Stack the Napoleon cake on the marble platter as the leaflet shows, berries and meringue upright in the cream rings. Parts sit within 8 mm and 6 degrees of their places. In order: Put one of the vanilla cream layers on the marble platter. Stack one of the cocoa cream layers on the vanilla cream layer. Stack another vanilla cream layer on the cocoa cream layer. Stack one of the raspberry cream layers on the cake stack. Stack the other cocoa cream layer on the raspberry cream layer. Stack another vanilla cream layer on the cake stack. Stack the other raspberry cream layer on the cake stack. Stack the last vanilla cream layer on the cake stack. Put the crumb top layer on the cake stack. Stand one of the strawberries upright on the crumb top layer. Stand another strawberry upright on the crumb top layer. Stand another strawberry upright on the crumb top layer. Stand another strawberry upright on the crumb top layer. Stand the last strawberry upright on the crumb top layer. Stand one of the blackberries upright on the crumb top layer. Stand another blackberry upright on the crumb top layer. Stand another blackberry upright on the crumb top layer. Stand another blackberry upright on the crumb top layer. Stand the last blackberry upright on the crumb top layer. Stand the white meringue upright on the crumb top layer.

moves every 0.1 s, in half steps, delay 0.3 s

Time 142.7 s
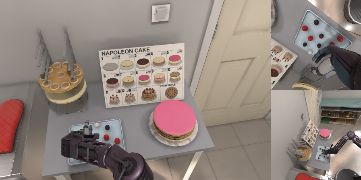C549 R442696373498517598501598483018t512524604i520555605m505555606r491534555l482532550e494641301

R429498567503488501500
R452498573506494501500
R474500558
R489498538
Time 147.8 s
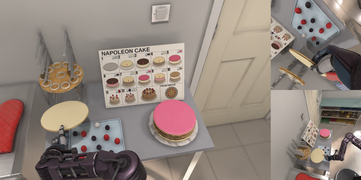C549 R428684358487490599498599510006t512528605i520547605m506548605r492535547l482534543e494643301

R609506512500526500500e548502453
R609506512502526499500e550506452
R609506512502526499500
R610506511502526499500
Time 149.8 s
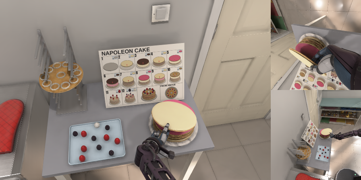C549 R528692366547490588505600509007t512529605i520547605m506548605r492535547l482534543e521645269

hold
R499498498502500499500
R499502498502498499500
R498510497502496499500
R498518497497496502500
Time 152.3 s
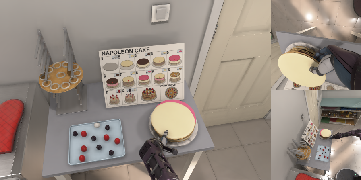C549 R528708365544518588491598484018t513524605i520555605m505555606r492534553l482533548e518646274

R484478487500488500500
R490480499500490500500
R500488514
R507494522499498498500
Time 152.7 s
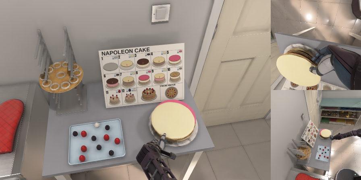C549 R525707362542518589492598483018t513524605i520555605m506555606r492534555l482533550e520645271

R511496524
R508496519
Ri499500500
hold
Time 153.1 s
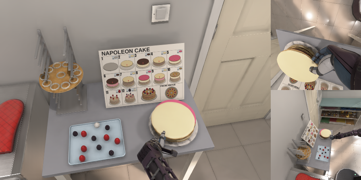C549 R525704364538519591493598482018t513524605i520555605m506555606r492534555l482533550e519644272

hold
R489500502
R480500506
R479500512
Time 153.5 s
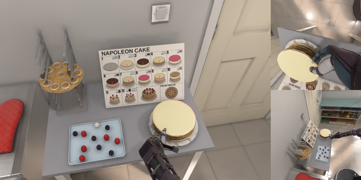C549 R526704366537519591493598483018t513524605i519555605m506555606r492534555l482533550e519644273

R487500513
R498498516
R506498516
Ri501500500
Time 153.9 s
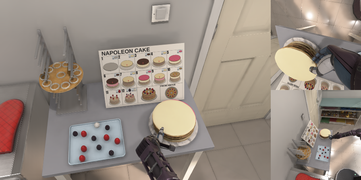C549 R523704368538519591493598482018t513524605i519555605m506555606r492534555l482533550e517644275

R498498501
R493492490
R488486482
R484472479503506501500
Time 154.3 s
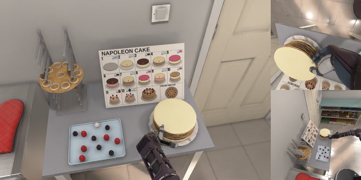C549 R524704370537519591493598482018t513524605i520555605m506555606r492534555l482533550e516644277

R482462481503512501500
R475458488502512499500
R467460493502508499500t500499500
R446470498502500499500
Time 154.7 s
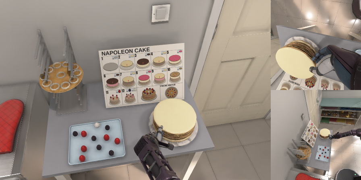C549 R522700367540518590492598484018t513524605i520555605m506555606r492534555l482533550e518644275

R426478501500490500500
R408480506500484500500
R397480508500480500500e481486529
R390480508500478500500e476482536
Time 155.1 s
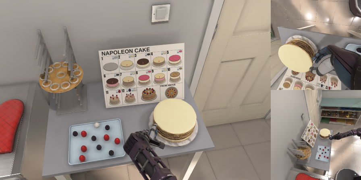C549 R511693366541517589493599484019t512523605i520555605m506555606r492534555l482533550e517641275

R392478507500478500500
R392478507500480500500
R392480507500480500500
R390480508500478500500
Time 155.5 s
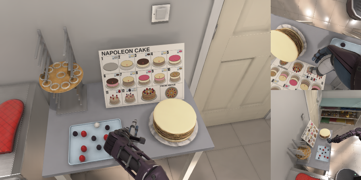C549 R492689368530517594495598484019t512523605i520555605m506555606r492534555l482533550e514638280

R390480508500478500500
R392478507500478500500e452484544
R392478507500480500500e450478540
R392478507500480500500
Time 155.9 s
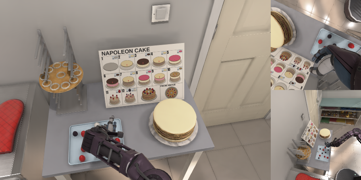C549 R470685370516517597497598483019t512523605i520555605m506555606r492534555l482533550e507636289

R390478508500478500500
R391478510502478499500
R395480515503480501500
R400482531503482501500
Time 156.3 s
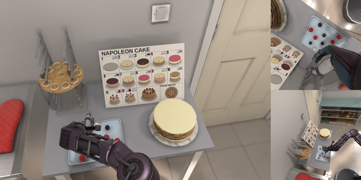C549 R447681373501518598500598482019t512523605i520555605m506555606r492534555l482533550e497632297

R408484549503484501500
R431488565503488501500
R453492570506492501500
R476496557
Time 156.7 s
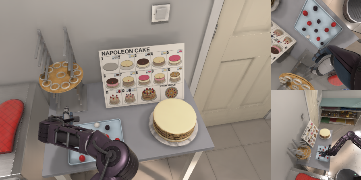C549 R426677378488516598502599484019t512523605i520555605m506555606r492534555l482533550e484630305

R490498536
R498498516
hold
R500500500
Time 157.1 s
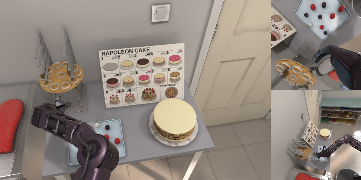C549 R417676391483514598502599486019t512523605i520555605m506555606r492534555l482533550e472633311

hold
hold
R496498505
R496498515
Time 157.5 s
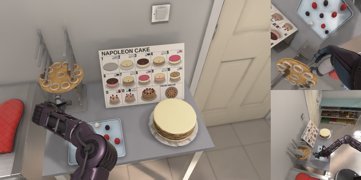C549 R417676392483514598502599486019t512523605i520555605m506555606r492534555l482533550e470633311

R492498524
R489496531
R489496534
R491496530
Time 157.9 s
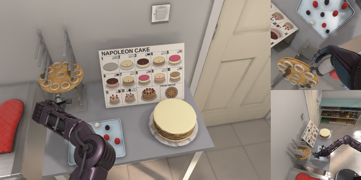C549 R417676395483514598502599486019t512523605i520555605m506555606r492534555l482533550e469634312

R495498525
R495498518
R495498511
hold
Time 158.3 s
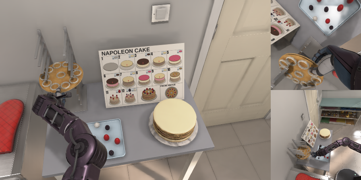C549 R415676402483514598502599486019t512523605i520555605m506555606r492534555l482533550e463636313

hold
Rt500506500i500495500m500494500
R501500497500502500500
Rt500505500i499494500m500494500
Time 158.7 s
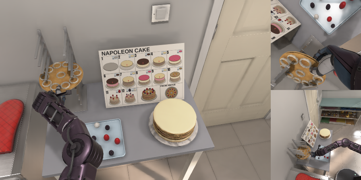C549 R415676404483514598502599486019t512523605i520555605m506555606r492534555l482533550e460637314

Rt500505500i499494500m500499499
Rt500505500i500494500
Rt500502499i500498499m500497499
Rt501506497i499496497m499494498r500500499l500500499
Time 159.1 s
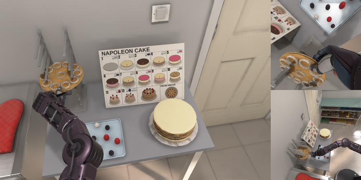C549 R415676404484514598502599486009t512528605i520550606m506550606r492534555l482533550e460637314

Rt501511496i498494497m499493498r500500497l500500498
R498498497l501500498e499490498
R499498488503500501500r500500498l501500498e507490500
R502496477504500499500r500500498l501500498
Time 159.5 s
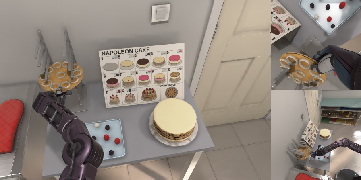C549 R415676404484514598502599486006t513529604i520548605m505548605r492534555l482533550e460637314

R505496461507500500500r500500498l500500498
R508492447511500502500
R510482436514500503500r500500498l500500498
R509470431517500503500
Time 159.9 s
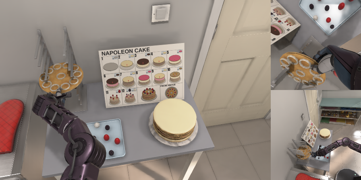C549 R415676401484512598502599488005t512530604i520548605m505548605r492534552l483533547e462635313

R510462428519500504500r500500498l500501498
R511460426521500503500
R512464420518500502500
R512470417513500501500m500496499r499501499l500501499
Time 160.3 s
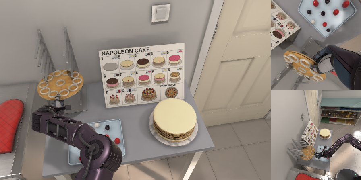C549 R418670386484500599500600500005t512530605i520547605m505547605r492534549l482533545e476631309

R517478407508500502500
R523490401e544486473
R540502406
R560512421i499496499r500501499
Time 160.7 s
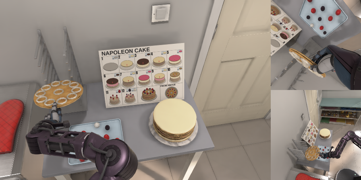C549 R421664369484490598498599510006t513529605i520547605m505547605r492535548l482534543e486629304

R582526446
R594534464
R599538475
R597538476502502499500
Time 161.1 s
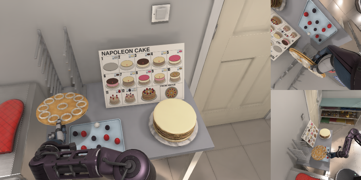C549 R430666353484489598498599510006t513529605i519547605m505547605r491535547l482535543e495628298

R595538477
R598538478
R598538478502502499500
R598538478
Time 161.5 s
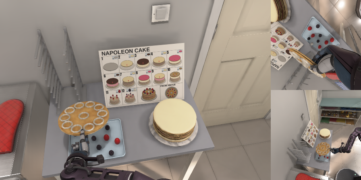C549 R453675348484489598498599510006t513529605i519547605m505547605r491535547l482535543e516638278

R589534479500502500500t500511496i500496499m500496498r500501500l500501500
R579530481
R556522487
R533512492
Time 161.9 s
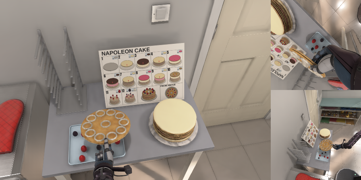C549 R471682344485489598499599511006t513529605i519547605m505547605r491535547l482535543e523643262

R515504497
hold
hold
hold
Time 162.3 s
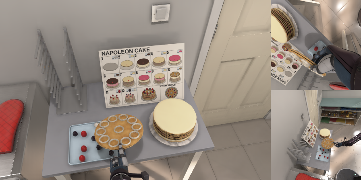C549 R482686341486490598498599510006t512529605i520547605m505548605r492536547l482536543e527646249

hold
hold
R496496501
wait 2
R498498501
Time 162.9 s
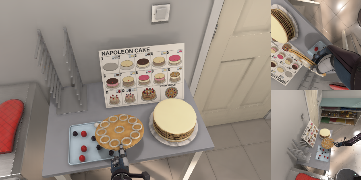C549 R482686341486490598498599510006t512529605i520547605m505548605r492536547l482536543e527646248

hold
hold
B502495500
B505485501
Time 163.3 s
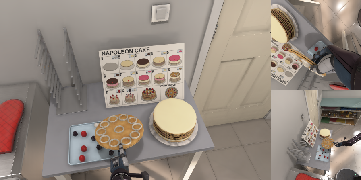C549 R482686341486490598498599510006t512529605i520547605m505548605r492536547l482536543e527646248

B510473501
B513464501
B516456502
B519449502
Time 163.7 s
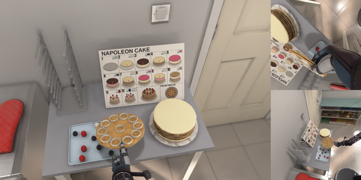C549 R485686342485490598499599510006t512529605i520547605m505548605r492536547l482536543e529646249

B521443502
B522441502
B522441503
B522441503
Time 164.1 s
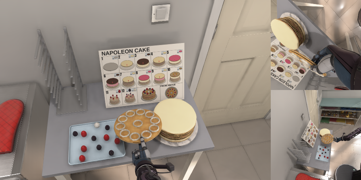C549 R505686349485490598499599510006t512529605i520547605m505548605r492536547l482536543e547646255

B520445502
B517452502
B515459502
B511468501
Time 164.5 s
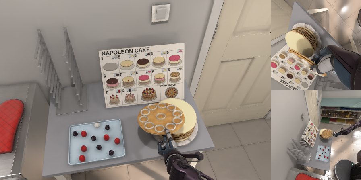C549 R529686357484490598498599510006t512529605i520547605m505548605r492536547l482536543e571646264

B508478501
hold
hold
hold
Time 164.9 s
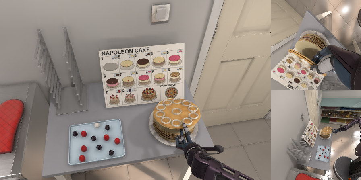C549 R544686363484490598498599510006t512529605i520547605m505548605r492536547l482536543e589646270

hold
hold
hold
hold
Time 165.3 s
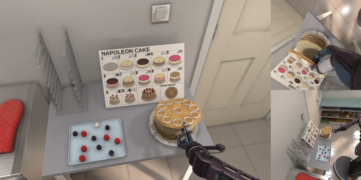C549 R544686363484490598499599510006t512529605i520547605m505548605r492536547l482536543e591646271

hold
R497506499497500499500
R500518500494500499500
R502534499489502498500
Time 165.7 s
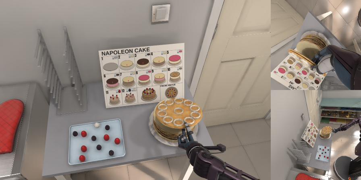C549 R545686363484490598498599510006t512529605i520547605m505548605r492536547l482536543e591646271

R500546500483502497500
R500550500478500496500
R500550500478500496500t500513496i499497499m500497499
R500544500479500497500
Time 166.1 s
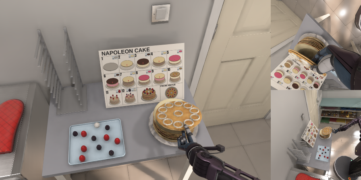C549 R546693363485498599500600502006t512529605i520547605m505547605r492536547l482536543e591646274

R498536501481502496500
R497526499483500497500t500509497i499494498m499494498
R496518501487500499500t500506498i499495498m499495498
R497510499t500502499i500498499m500498499
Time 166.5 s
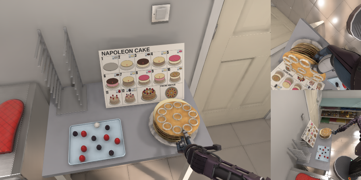C549 R546702363485511598502599489005t512532604i520549606m506549606r492536547l482536543e590646278

R497502499497500499500t500499500i500501500m501501500
R499500498499500498500t500497500i500503500m501503499
Rt500495500i500505500m500505499
Rt500493500i499506499m499505499r500498502l500498502
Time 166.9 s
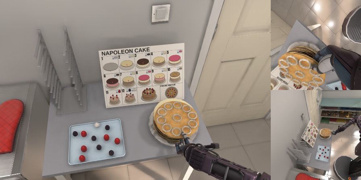C549 R546706363485519597502598482006t512531604i520550606m505550606r492536547l482536543e589646281

R497498499i500503500m499503500r500499503l500499502
Ri500501500r500499506l500499503
R499498498i500499500m500499500r500499504
R501500487r500500503
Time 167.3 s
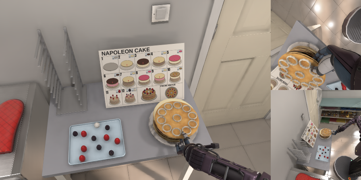C549 R546706363485519597503598481017t512526604i520556606m505555605r492535548l482534544e589645281

R501498476t501500501r500500502l501498503
R502496470500496500500l501499503
R499490474500492500500l501499502
R496484479500488500500r500500501l500500501
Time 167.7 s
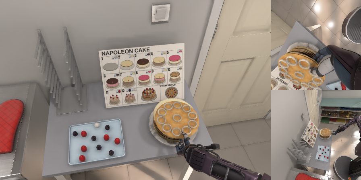C549 R546705361485519597503598481019t512523604i520555606m505555605r492534554l482533547e590646279

R493480486500486500500l500500501
R492482503500488500500
R491490518500492500500
R490496528
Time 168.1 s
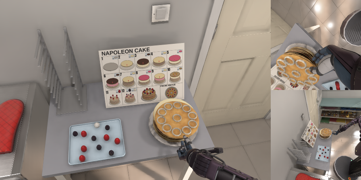C549 R546703357479519596504598481019t513524605i520555606m505555605r492534555l482532549e591646274

R494500528
R495500518
hold
hold
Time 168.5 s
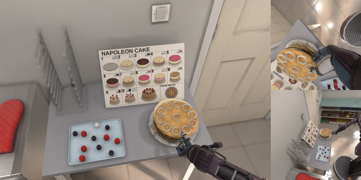C549 R544701360474519595505598481018t513524605i520555606m505555605r492534555l482533550e591645275

hold
hold
hold
R499500498
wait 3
R489500498
R479500494
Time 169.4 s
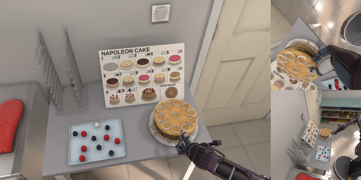C549 R544701362475519595505598481018t513524605i520555606m505555605r492534555l482533550e590645277

R477500498
R483500507
R490500514
R495498518
hold
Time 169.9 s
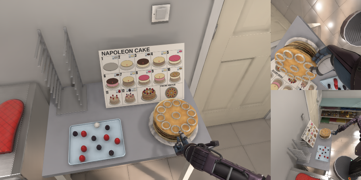C549 R542701361475519595505598482018t513524605i520555606m505555605r492534555l482533550e590645279

hold
R500496493
R499492484502502499500
R498484479502504499500
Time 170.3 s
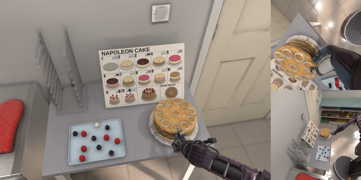C549 R540701364475519595505598481018t513524605i520555606m505555605r492534555l482533550e589644282

R497474478500508500500
R497466481501512502500e506506479
R496464486503512501500
R496470491503510501500
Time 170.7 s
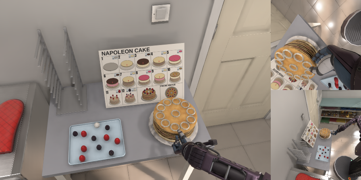C549 R541700362476519595505598482018t513524605i520555606m505555605r492534555l482533550e590645279

R496480493502508499500
R498490497
R497496499500500500500
hold
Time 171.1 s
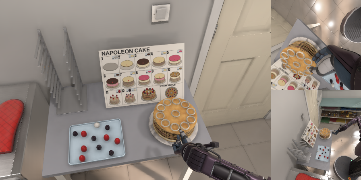C549 R541693358483518597503598483018t513524605i520555606m505555605r492534555l482533550e590645276

hold
R494498502499506506500t500495500i500505500m500505500
R487496502498512511500t500492500i500508500m500509500
R476492507494522521500
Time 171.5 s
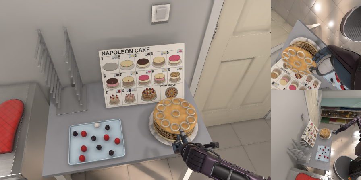C549 R541692358485517597503598483018t513524605i520555606m505555605r492534555l482533550e590645276

R466488511492530532500m500504500
R458484513489538541500
R454484514488544547500
R451484513488548547500
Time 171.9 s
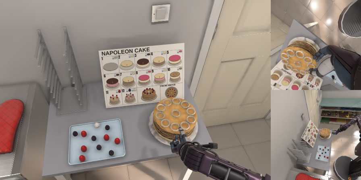C549 R539691359492518598493598481032t513517605i520562606m505562605r492534555l482533550e589644279

R448484513488548547500
R448484508487548545500
R447486504487548545500
R445490501487548545500
